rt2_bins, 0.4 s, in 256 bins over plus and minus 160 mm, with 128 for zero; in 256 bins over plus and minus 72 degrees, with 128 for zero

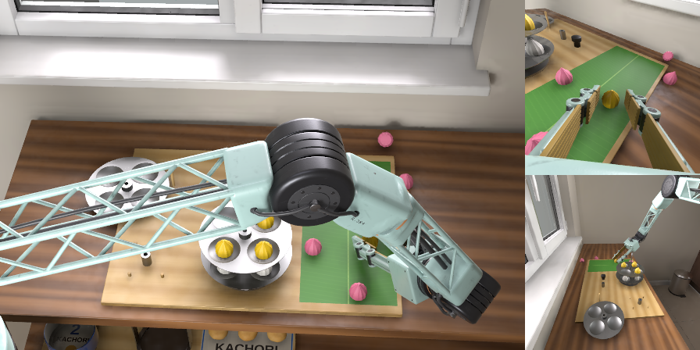R 469 -760 40, 72 45 -53, 53 -85 0, 54. Base. Camera -663 -647 1509, 66 7 -75, 8 -100 -2

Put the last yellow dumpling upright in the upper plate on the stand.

0 129 128 130 125 133 128 177 128 128 128
